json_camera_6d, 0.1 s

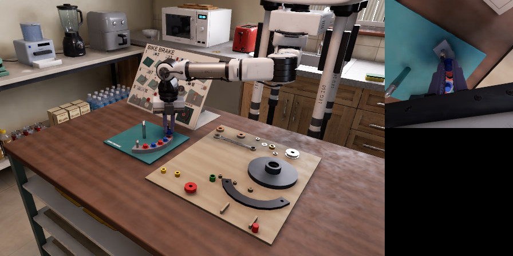R -87 3 1042, -3 88 47, 99 -3 11, 13. Base. Camera 536, 2 -89 -46
{"arm": {"position": [-0.087, 0.003, 1.042], "rotation": [-0.116, -0.465, 0.878, 0.993, -0.031, 0.115], "gripper": 0.013}, "base": [0.000, 0.000, 0.000]}

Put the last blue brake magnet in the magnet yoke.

{"arm": {"position": [-0.087, 0.001, 1.041], "rotation": [-0.116, -0.465, 0.878, 0.993, -0.030, 0.115], "gripper": 0.000}, "base": [0.000, 0.000, 0.000]}
